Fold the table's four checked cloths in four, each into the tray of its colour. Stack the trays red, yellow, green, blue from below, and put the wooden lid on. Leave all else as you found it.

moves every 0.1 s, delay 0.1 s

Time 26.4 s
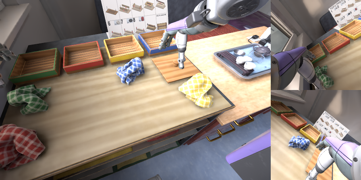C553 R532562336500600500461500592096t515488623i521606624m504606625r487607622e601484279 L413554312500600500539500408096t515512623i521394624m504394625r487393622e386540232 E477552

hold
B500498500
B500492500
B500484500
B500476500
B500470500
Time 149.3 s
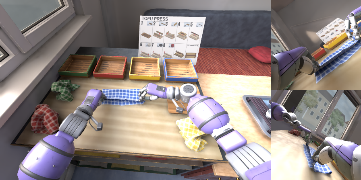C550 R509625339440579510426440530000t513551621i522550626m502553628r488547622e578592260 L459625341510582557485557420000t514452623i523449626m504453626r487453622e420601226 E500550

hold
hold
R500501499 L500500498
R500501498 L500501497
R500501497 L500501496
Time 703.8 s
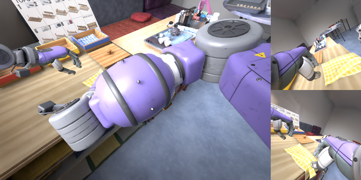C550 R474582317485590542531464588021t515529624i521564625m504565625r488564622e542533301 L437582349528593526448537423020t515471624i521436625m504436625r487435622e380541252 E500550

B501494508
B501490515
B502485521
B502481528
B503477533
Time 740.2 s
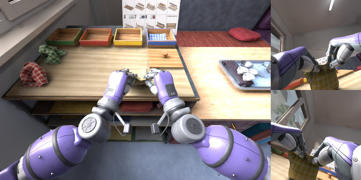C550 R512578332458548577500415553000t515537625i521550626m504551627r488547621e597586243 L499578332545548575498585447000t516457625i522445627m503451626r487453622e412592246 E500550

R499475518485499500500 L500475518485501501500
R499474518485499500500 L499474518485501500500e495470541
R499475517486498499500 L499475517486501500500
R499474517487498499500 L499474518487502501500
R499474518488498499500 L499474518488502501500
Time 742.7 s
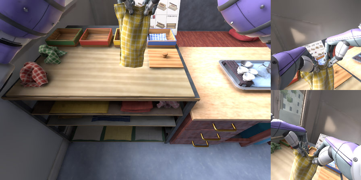C550 R510532362458588524488469594000t514538625i521549625m505549627r488547621e586537290 L497532362543588522485531406000t516456625i522445627m503452626r487453622e421540295 E500550

hold
hold
hold
hold
hold
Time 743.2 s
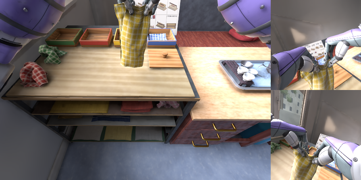C550 R510532362458588524488469594000t514538625i521549625m505549627r488547621e586537290 L497532362543588522485531406000t516456625i522445627m503452626r487453622e421540295 E500550

hold
hold
hold
hold
hold
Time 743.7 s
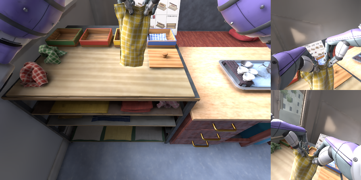C550 R510532362458588524488469594000t514538625i521549625m505549627r488547621e586537290 L497532362543588522485531406000t516456625i522445627m503452626r487453622e421540295 E500550

B505501500
B515503500
B529506499
B541509499
B551511499
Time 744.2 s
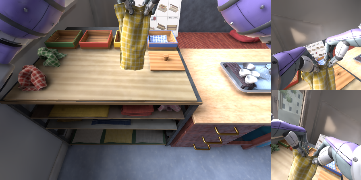C550 R510531362458588524488469594000t514538625i521549625m505549627r488547621e587537289 L497531362543588522485531406000t516456625i522445627m503452626r487453622e421541293 E500550

B558512499
B564513499
B565513499
B564513499
B558512498
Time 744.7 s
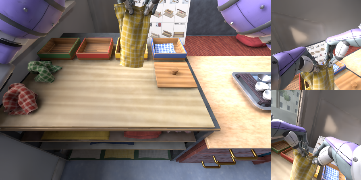C551 R510532362458588524488469594000t514538625i521549625m505549627r488547621e587537287 L497532362543588522485531406000t516456625i522445627m503452626r487453622e421540291 E500550

B551511499
B542509499
B529506500
B516503499
hold
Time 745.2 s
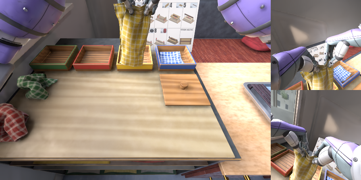C551 R510532362458588523488469594000t514538625i521549625m505549627r488547621e587537289 L497532362543588521485530406000t516456625i522445627m503452626r487453622e421540293 E500550

hold
hold
hold
hold
hold
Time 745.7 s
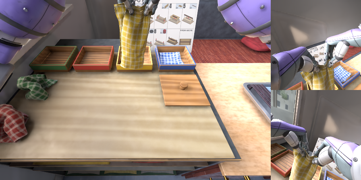C550 R510532362458588524488469594000t514538625i521549625m505549627r488547621e586537290 L497532362543588522485531406000t516456625i522445627m503452626r487453622e421540294 E500550

hold
R500500500 L500500500
hold
hold
hold
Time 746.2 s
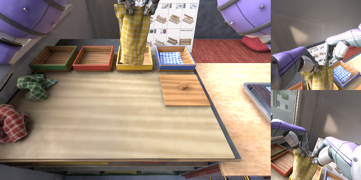C550 R510532362458588524488469594000t514538625i521549625m505549627r488547621e586537290 L497532362543588522485531406000t516456625i522445627m503452626r487453622e421540295 E500550

hold
hold
hold
hold
hold
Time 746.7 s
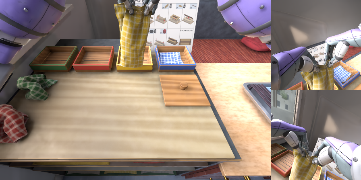C550 R510532362458588524488469594000t514538625i521549625m505549627r488547621e586537290 L497532362543588522485531406000t516456625i522445627m503452626r487453622e421540295 E500550

hold
hold
hold
hold
hold
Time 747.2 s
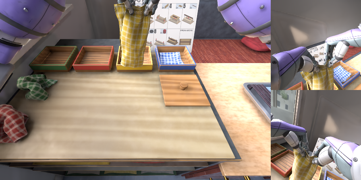C550 R510532362458588524488469594000t514538625i521549625m505549627r488547621e586537290 L497532362543588522485531406000t516456625i522445627m503452626r487453622e421540295 E500550

hold
hold
hold
hold
hold
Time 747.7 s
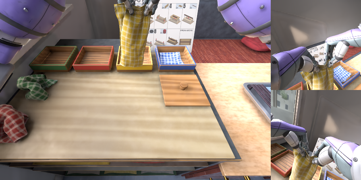C550 R510532362458588524488469594000t514538625i521549625m505549627r488547621e586537290 L497532362543588522485531406000t516456625i522445627m503452626r487453622e421540295 E500550

hold
hold
hold
hold
hold
